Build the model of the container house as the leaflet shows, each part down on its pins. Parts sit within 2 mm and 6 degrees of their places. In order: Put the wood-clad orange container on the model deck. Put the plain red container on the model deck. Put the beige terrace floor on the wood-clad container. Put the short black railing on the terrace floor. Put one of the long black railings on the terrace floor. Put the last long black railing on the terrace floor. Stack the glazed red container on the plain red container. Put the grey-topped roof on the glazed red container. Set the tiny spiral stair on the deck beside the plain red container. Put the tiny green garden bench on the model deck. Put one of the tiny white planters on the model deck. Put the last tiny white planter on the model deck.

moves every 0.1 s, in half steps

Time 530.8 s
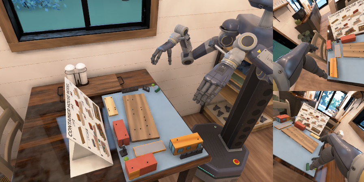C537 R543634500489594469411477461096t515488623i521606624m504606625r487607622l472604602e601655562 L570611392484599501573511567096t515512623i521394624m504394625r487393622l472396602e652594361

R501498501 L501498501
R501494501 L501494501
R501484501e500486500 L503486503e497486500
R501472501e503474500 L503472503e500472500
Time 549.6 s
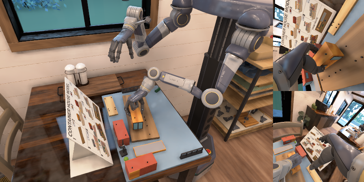C537 R487599446505594467438477425096t515488623i521606624m504606625r487607622l472604602e510620527 L501672427507592461598500518051t515486624i524420626m506420625r490457556l478458551e591633412

hold
hold
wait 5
L506500500
L506504500499498499500
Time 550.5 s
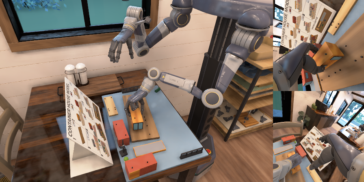C537 R487599446505594467438477425096t515488623i521606624m504606625r487607622l472604602e510620527 L501673427507592461598500518051t515486624i524420626m506420625r490457556l478458551e592633412

L504508501
L503508500
L503508500
L503508500
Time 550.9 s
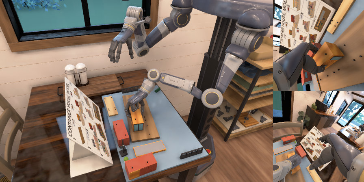C537 R486599446505594467438477425096t515488623i521606624m504606625r487607622l472604602e510620527 L501675427508591460598500519051t515486624i524420626m506420625r490457556l478458551e592633413

hold
L503502500
hold
hold
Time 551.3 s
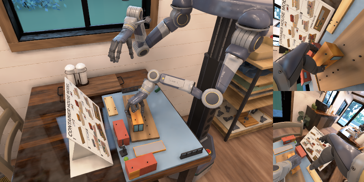C537 R487599446505594467438477425096t515488623i521606624m504606625r487607622l472604602e510620527 L501676427508591460598500519053t516487625i524419626m506419626r490457556l478458551e592633413

hold
Lt500489499i500505500m499506499
L503498500t501500500i500500501m500501500
Lt500502500i500499500m500499500
Lt500503500i500498500m500497500
Lt500503500i500496499m500496500
Lt500508500i500492500m500492500r500501502l500501501
Lt500506500i500495500m500495500r500503503l501503503
L501498501i500497500r500501505l500501504
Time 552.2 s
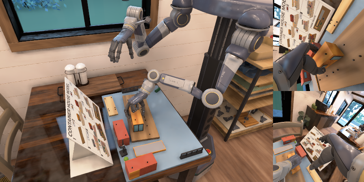C537 R487599446505594467438477425096t515488623i521606624m504606625r487607622l472604602e510620527 L502676427508591460598500519067t516494625i524412626m506412626r490458558l478459552e592633413

Lr500501503l500501503
Rr500499500 Lr500500502l500501506
Ri501500500m501500500r500480501l501492504 Lr500499504
Ri502500500m502500500r501448487l503463506 Lr500500504
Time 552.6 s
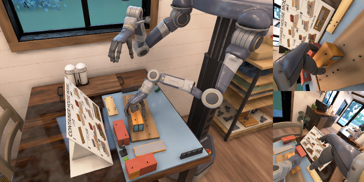C537 R487599446505594467438477425096t515488623i521606624m504606625r487602622l472603603e510620527 L501676427508591460598500519068t515495625i524412626m506412626r490459562l478461558e592633413

Rr502437457l507439486
Ri502500500r502457447l506446460
Rr502485460l505473455 Lr500501501
Rr501499486l501496473
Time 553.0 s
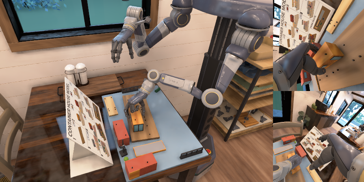C537 R487599446505594467438477425096t515488623i524605624m506606625r490540572l479538572e510620527 L501675427508591460598500519068t515495625i524412626m506412626r490459565l478461559e592633413

Rr500500498l500500491 Lr500500501
Rt500504501i500493501m500496500r500501497l500500495 L503496500r500500501
Ri500492501m500495500 L502486507
Rt500504501m500495500 L500474511
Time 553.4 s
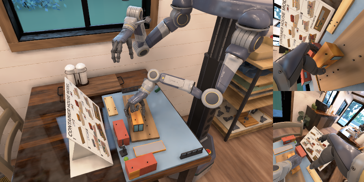C537 R487599446505594467438477425095t515491624i524599625m506603625r490540567l479539560e510620527 L501674427508591460598500519068t515495625i524412626m506412626r490460566l478461559e591633413

Rt500505501m500495500r500500499 L499460516
R503500500t500505501i500499500m500499500 L502454513
R502512491t500511502i500496501m500496501r500500498l500501498 L513460498501500501500
R501528479500502500500t500501500i500499500m501499500r500499500l501500500 L523470475502500504500
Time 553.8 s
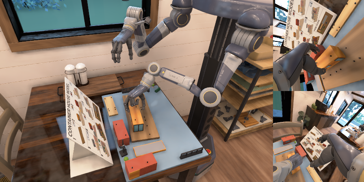C537 R486600446505594467438477425086t515497625i524596626m506599625r490540566l478539559e511621527 L502666429507592460598500519068t516495625i524412626m506412626r490460566l478461559e590632412

R499546466503506500500t500505501i500497501m500496500r500500499l500500499 L538474450508502512500e564522475
R500560456507510501500t500497500i500501500m500500499r500500501l500500501 L548476433511504521500
R499572448510518501500t500497499i500503500 L550480432514506526500
R498580443511524502500i500503499m500501500 L547484437515506531500
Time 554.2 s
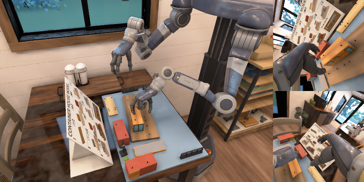C537 R485613436502596471432481429084t515498626i524596626m506597625r490540566l478539559e515625523 L510661417493594467598513516068t516495625i524412626m506412626r490460566l478461559e610639411

R496584442509526502500 L547484432515506531500e615544590
R495584444509526502500 L549482423512504528500e587538630
R495586444510526501500 L555484414504500520500
R494586442510528498500 L556486410496500510500
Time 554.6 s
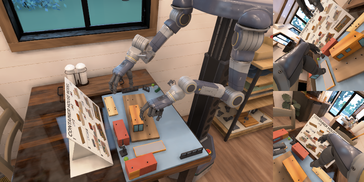C537 R484632424497598479420485442087t515496624i524597625m506598625r490540566l478539560e519628516 L521657401473593476594531515068t516495625i524412626m506412626r490460566l478461559e628647434

R492584441513528495500 L556488410492500503500
R492582441515526492500e498476438 L556488410490498499500
R494582445518526492500e497468432 L557488411491498498500
R494580448517524494500e504464425 L556486413494500500500
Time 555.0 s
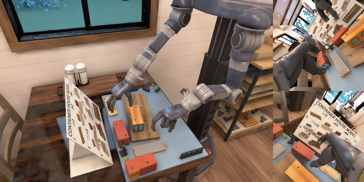C537 R482651412499600492409495459087t515496624i524598625m506598625r490540566l478539560e520623502 L533655381472591471593533514068t516495625i524412626m506412626r490460566l478461559e629647438

R495574452514518497500 L551486424497500503500
R497566462510512498500 L543490436499500504500
R498552476503508500500 L534492452499500504500
R498538487500504500500 L523494467
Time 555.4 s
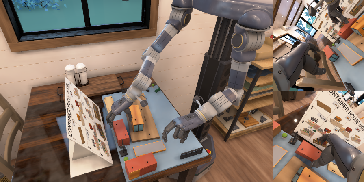C537 R482666403500600500405500468087t515496624i524598625m506598625r490540566l478539560e523618490 L542653366469590470592536514068t516495625i524412626m506412626r490460566l478461559e630647434

R498526496 L515494481
R500518500 L510496490500500500500
R501512501 L504498496
R500508503
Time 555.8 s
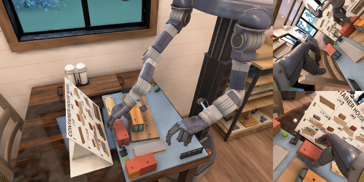C537 R481671402500600500405500468087t515496624i524598625m506598625r490540566l478539560e525618488 L544652363469590470592536513068t516495625i524412626m506412626r490460566l478461559e631646432

hold
hold
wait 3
R502496504 L500498506
R503496506
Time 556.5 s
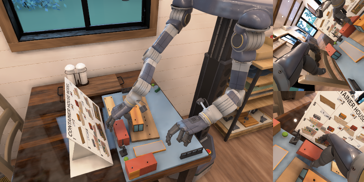C537 R481671402500600500405500468087t515496624i524598625m506598625r490540566l478539560e525618488 L544652363469590470592536513068t516495625i524412626m506412626r490460566l478461559e631646432

hold
hold
R500498503
R500500503t500504500i500495500m500496500
R499510504t500512500i500487500m500488500
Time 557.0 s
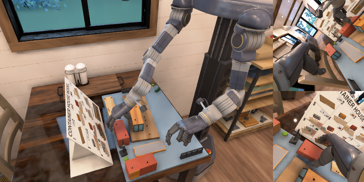C537 R481672402500600500405500468082t515498625i524595625m506596625r490540566l478539560e525618489 L544652363469590470592536513068t516495625i524412626m506412626r490460566l478461559e631646432

R497524506t500512500m500488500
R497530506t500511500i500488500m500488500
R502528504t500511500i500490500m500488500
R502520504t500509500i500495500m500495500
